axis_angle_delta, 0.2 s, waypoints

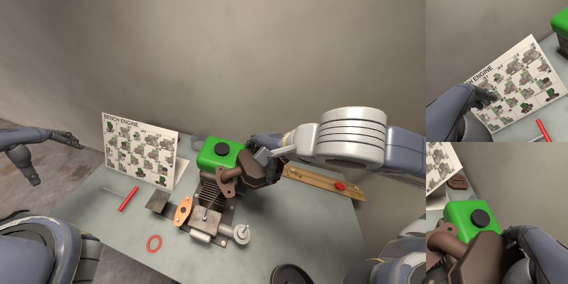R 358 -107 330, -1 0 -100, 93 36 -1, 96, tips 15 -9 123, 21 110 121, 4 109 123, -12 109 121, -28 105 101. L 298 435 362, 0 0 -100, -98 17 0, 96, tips 15 12 123, 21 -106 124, 4 -106 125, -13 -107 122, -28 -104 102. Base. Head 5 47. Camera 112 7 675, 68 5 -73, 8 -100 0

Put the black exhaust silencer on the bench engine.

right position: -0.1 1.9 0.4; rotation: 0.00 -0.05 1.00 8.5; gripper: 8.9; thumb: -0.2 4.6 -0.2; index: -0.1 -3.4 0.5; middle: 0.1 -1.9 0.1; ring: 0.1 -1.6 0.3; little: 0.0 0.0 0.0
left position: 0.0 0.0 0.0
base: 0.0 0.0 0.0
